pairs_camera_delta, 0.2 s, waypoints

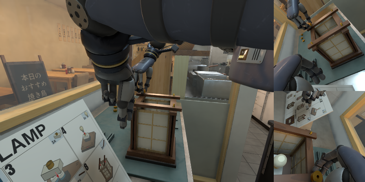R 26 -7 605, -2 97 25, -71 16 -69, 17, tips 14 30 124, 25 61 126, 6 62 125, -10 43 56, -22 42 51. L -27 61 316, -2 97 25, -5 24 -97, 20, tips 15 -29 124, 24 -65 125, 6 -64 125, -10 -40 66, -21 -39 60. Base. Camera 380, 2 -97 -24

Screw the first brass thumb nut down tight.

R: position x=-1 y=+0 z=+0 rotation rx=-0.4 ry=+15.0 rz=+3.9 grip=-15 thumb thumb_x=+5 thumb_y=+16 thumb_z=-4 index index_x=-2 index_y=-9 index_z=-3 middle middle_x=+0 middle_y=-6 middle_z=-3 ring ring_x=+0 ring_y=+0 ring_z=+0 little little_x=+1 little_y=-1 little_z=+0 | L: position x=+0 y=+0 z=+0 grip=+1 thumb thumb_x=+0 thumb_y=+0 thumb_z=+0 index index_x=+0 index_y=+0 index_z=+0 middle middle_x=+0 middle_y=+0 middle_z=+0 ring ring_x=+0 ring_y=+0 ring_z=-1 little little_x=+1 little_y=+0 little_z=-1 | base forward=+0 left=+0 turn_left=+0.0
